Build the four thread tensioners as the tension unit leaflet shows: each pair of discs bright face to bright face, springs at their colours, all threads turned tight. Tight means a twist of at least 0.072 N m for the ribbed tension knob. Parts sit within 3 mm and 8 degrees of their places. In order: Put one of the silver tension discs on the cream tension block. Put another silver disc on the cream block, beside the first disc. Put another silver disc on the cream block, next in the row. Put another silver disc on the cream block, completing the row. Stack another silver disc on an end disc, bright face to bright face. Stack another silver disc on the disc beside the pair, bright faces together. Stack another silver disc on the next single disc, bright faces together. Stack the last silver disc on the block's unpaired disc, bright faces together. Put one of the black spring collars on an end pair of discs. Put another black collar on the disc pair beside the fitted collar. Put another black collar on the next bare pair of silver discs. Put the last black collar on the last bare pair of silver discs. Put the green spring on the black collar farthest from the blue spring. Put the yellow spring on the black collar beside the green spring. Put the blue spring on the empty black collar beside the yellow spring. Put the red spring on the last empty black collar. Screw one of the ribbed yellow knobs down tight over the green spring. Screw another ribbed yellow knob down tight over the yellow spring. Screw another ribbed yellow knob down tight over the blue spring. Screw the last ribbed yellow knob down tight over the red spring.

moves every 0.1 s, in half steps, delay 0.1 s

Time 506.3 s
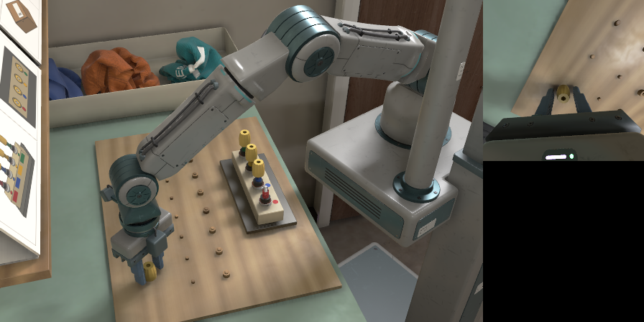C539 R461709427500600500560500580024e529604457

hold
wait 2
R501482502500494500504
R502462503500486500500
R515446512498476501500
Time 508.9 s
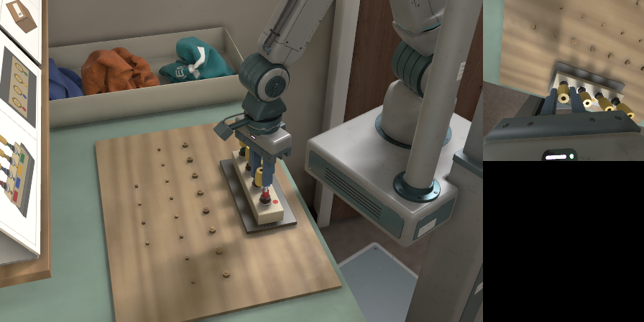C539 R515682466499600500435500576024e563556493

R511514505500478500500
R504512502
R500508500
R500504500500500500500
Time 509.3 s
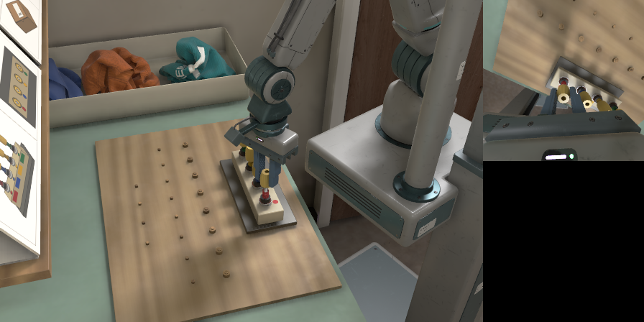C539 R517685467500600500425500567024e562556493

hold
hold
R498504501
R498508501
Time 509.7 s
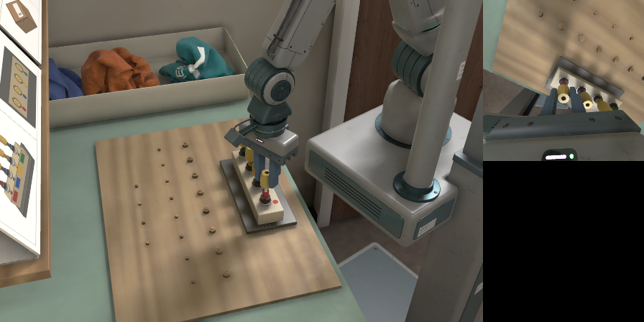C539 R517685467499600500425500567024e562556492

R498510501
R500508500
R500508500
R500506500
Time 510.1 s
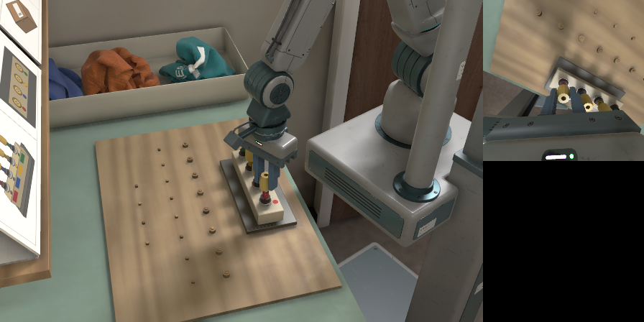C539 R516687467499600500425500567024e561557492

R501506502
R500504500500504500500
R500502500500526500500
R500504500500554500500
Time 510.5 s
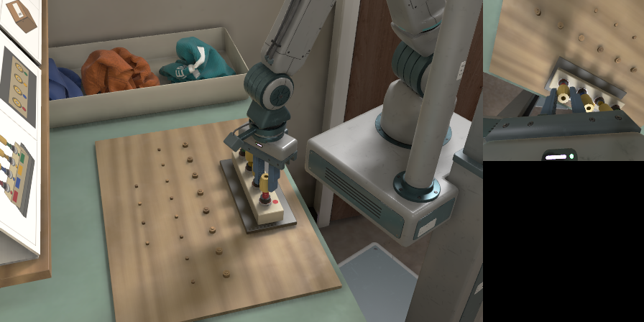C539 R517688467500600500430500571024e560557491

R500504500500584500500
R500504500500606500500
R500504500500616500500
R500504500502616499500
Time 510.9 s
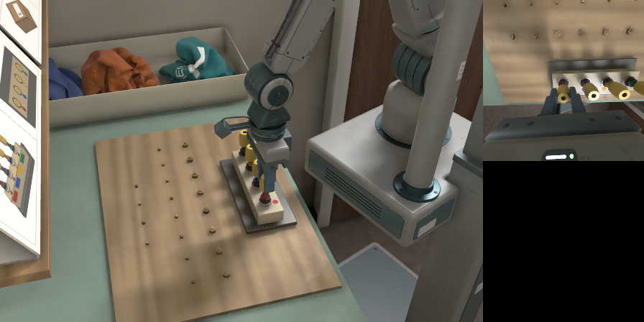C539 R517688467500600500489500599024e562557487

R500504500502616499500
R500504500503618501500
R498504501503618501500
R498504501503618501500
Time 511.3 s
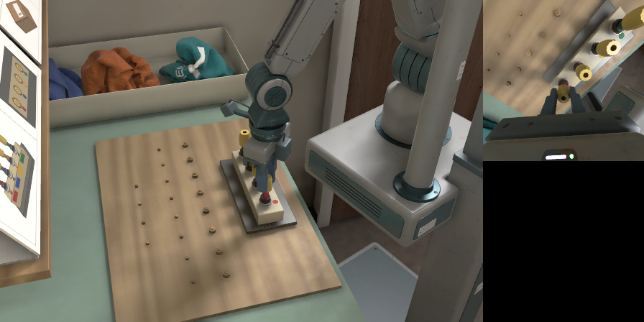C539 R517688467500600500564500577024e565558482

R498504501500616500500e515506464
R498504501500616500500
R498504501503618501500
R498504501503618501500
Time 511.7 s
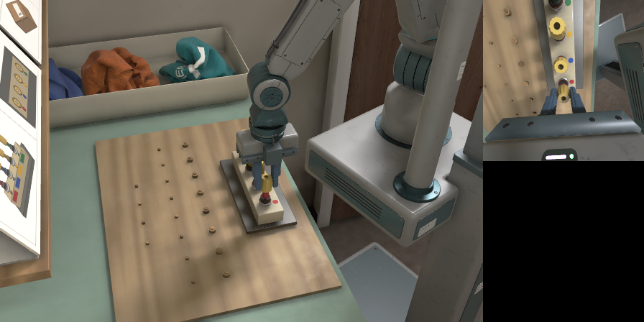C539 R517688467500600499600500507024e568559475

R498504501503618501500e510508475
R498504501500614500500e503504486
R498504501500602500500e500502493
R498504501501586502500e500502493
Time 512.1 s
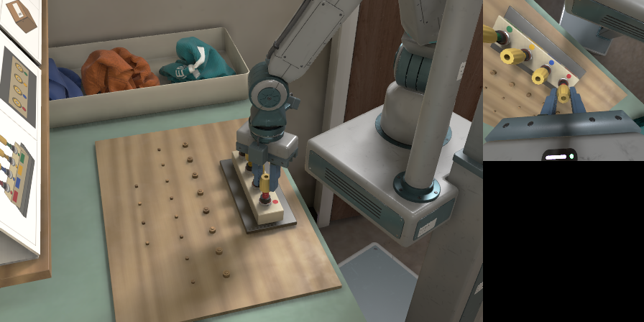C539 R517688467500600499576500435024e569560472

R498504501503558501500
R498504501502532499510e497502499
R498504501500512500509
hold
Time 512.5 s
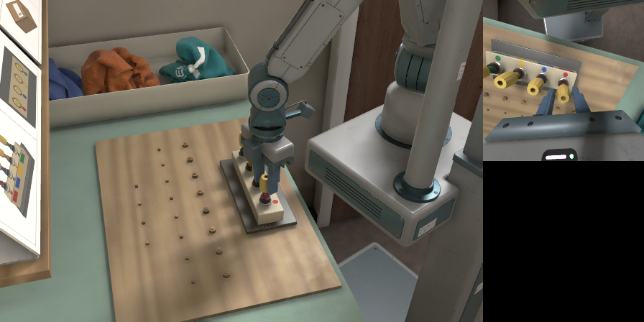C539 R516689467500600499555499417034e569560472

hold
hold
hold
R501500502500474500500
